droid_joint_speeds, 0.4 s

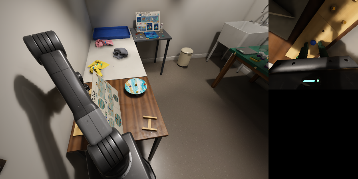R joints -16 59 81 1 36 -15, 608 92 42, 6 3 -100, -49 87 0, 31. Torso joints 533. Base. Camera -95 -32 775, 62 -28 -73, -41 -91 0

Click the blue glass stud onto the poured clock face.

[0.01, 0.02, -0.01, 0.00, -0.01, -0.01, 0.72, 0.000, 0.000, 0.000, 0.000]
